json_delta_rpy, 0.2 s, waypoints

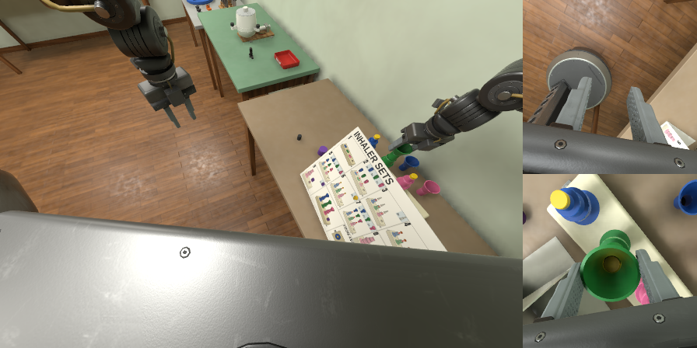R 525 -448 1046, 22 1 -98, 0 -100 -1, 56. L 470 262 1171, 0 0 -100, 71 -71 0, 40. Camera 114 7 1538, 47 4 -88, 9 -100 0

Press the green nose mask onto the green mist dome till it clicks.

{"right": {"position": {"x": 0.5, "y": -0.5, "z": -0.3}, "rotation": {"roll": -0.2, "pitch": 0.2, "yaw": 0.0}, "grip": 0.42}, "left": {"position": {"x": 0.4, "y": -0.7, "z": -0.5}, "rotation": {"roll": 0.0, "pitch": 0.0, "yaw": 0.1}}}
